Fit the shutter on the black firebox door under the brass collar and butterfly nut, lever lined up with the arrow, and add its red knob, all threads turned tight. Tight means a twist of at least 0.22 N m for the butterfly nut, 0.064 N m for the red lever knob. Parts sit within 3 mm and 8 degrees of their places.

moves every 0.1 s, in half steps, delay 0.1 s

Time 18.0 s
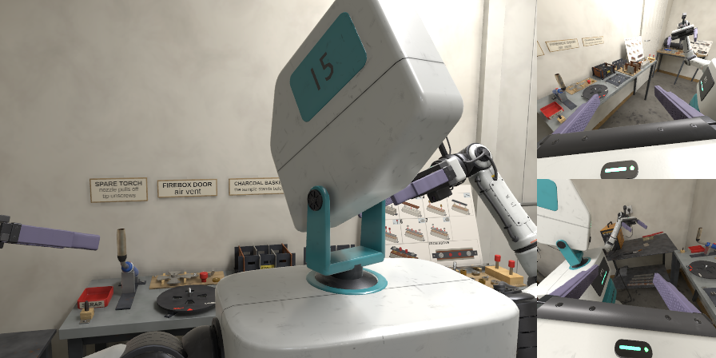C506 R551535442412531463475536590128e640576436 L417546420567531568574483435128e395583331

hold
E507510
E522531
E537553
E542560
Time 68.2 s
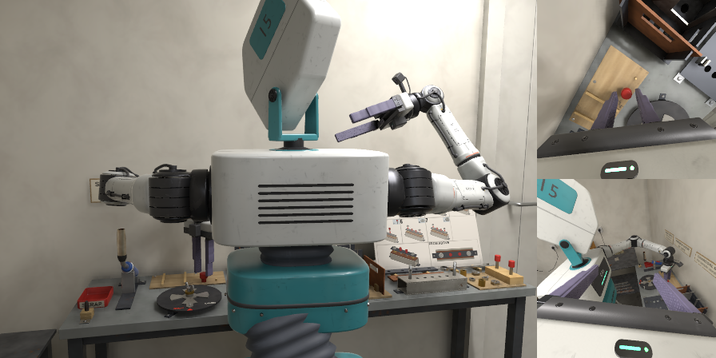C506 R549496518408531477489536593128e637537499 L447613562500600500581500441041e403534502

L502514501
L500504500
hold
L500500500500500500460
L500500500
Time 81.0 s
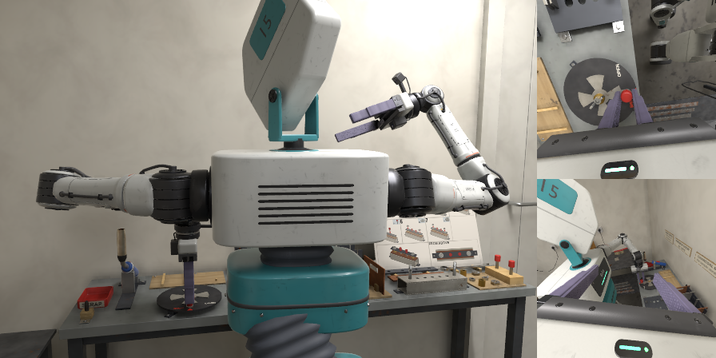C506 R549496518408531477489536593128e637537499 L446612509500600500513500401025e382531472

L499500502502616501500
L499500502502620501500
L500502500500620500500e499494504
L502502501500620500500
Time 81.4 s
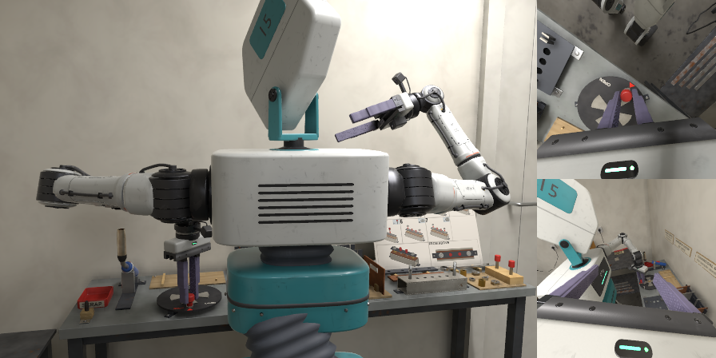C506 R549496518408531477489536593128e637537498 L446612509500600500434500425026e382530473

L500500500500620500504
L500500500500612500500
L501502498500570500500
L501502498500526500500
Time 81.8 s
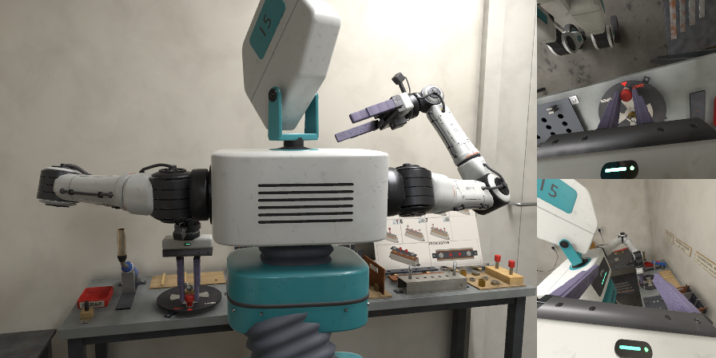C506 R549496518408531477489536593128e637537498 L446612510500600500400500496026e382529473

hold
L501502498498502499504
hold
hold
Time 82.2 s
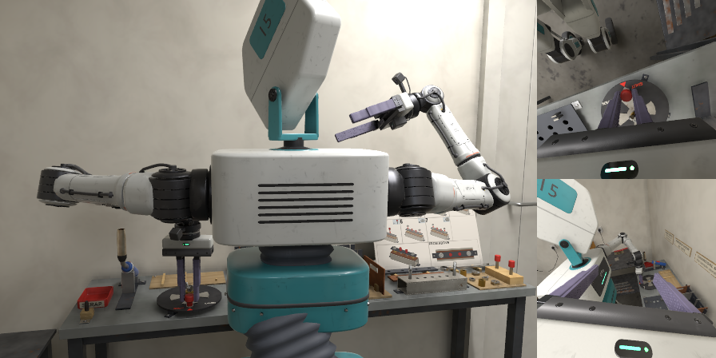C506 R549496518408531477489536593128e637537498 L446612509500600500400500502025e382529473

L501502498500500500514
hold
hold
hold
hold
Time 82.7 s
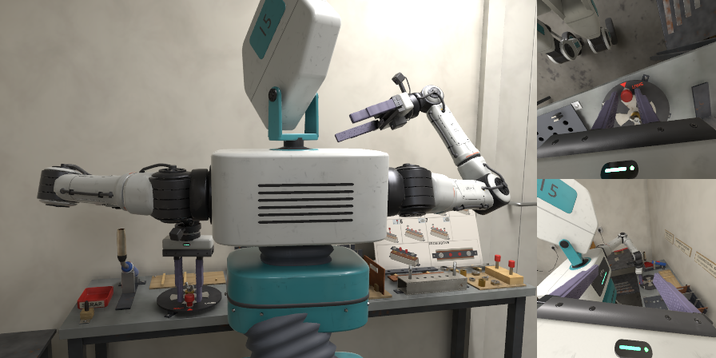C506 R549496518408531477489536593128e637537498 L446612509500600500400500502039e382529473

hold
L499478502
L499454502e499476494
L499436502
L499426509502500501500
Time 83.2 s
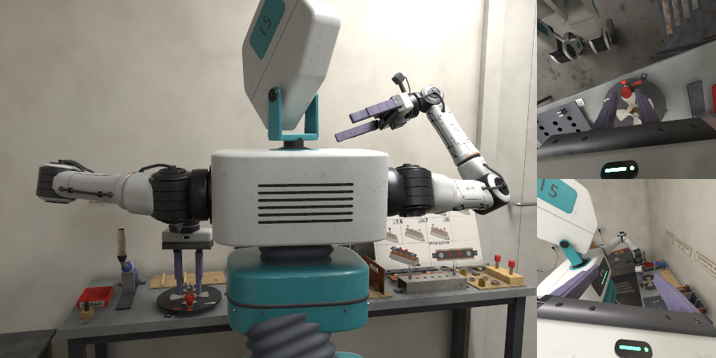C506 R549496518408531477489536593128e637537498 L446605510500600500400500502039e382527473

L495416528516500501500
L492410548531500504500
L490420549534500504500
L491436545529500503500
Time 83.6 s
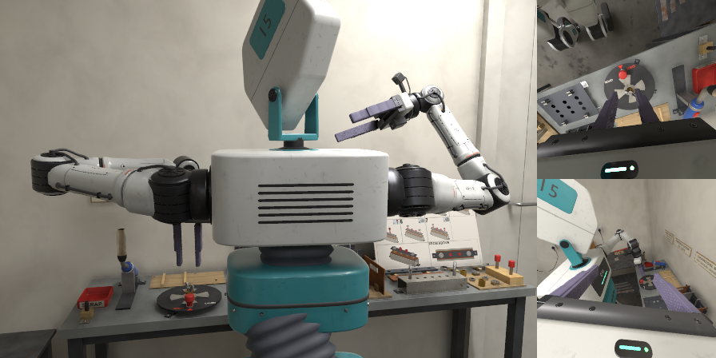C506 R549496518408531477489536593128e637537499 L444587517498599516400498502039e381521469

L493456532522500503500
L495472521513500502500
L498486511506500502500
hold
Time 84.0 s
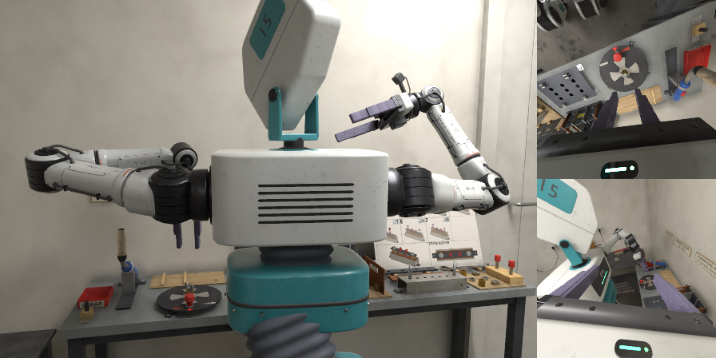C506 R549496518408531477489536593128e637537499 L443578523497595530400496501039e380519466

hold
hold
hold
hold
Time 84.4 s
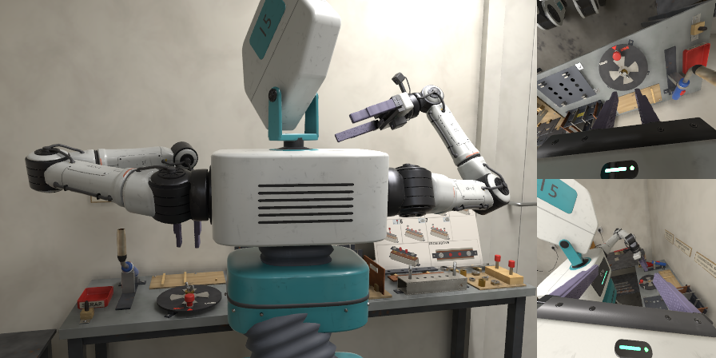C506 R549496518408531477489536593128e637537499 L443578523496595530400496501039e380519467

hold
hold
hold
hold
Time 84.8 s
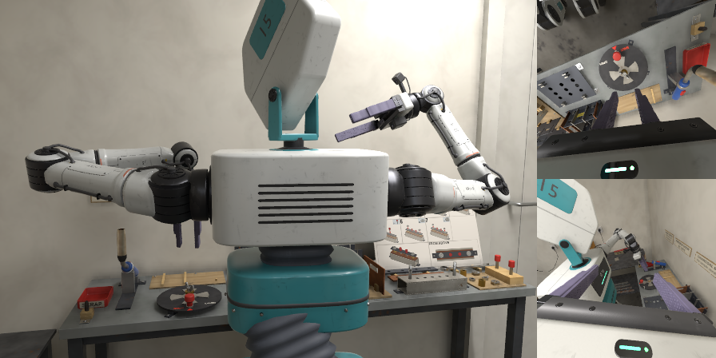C506 R549496518408531477489536593128e637537499 L443578523496595530400496501039e380519467

done
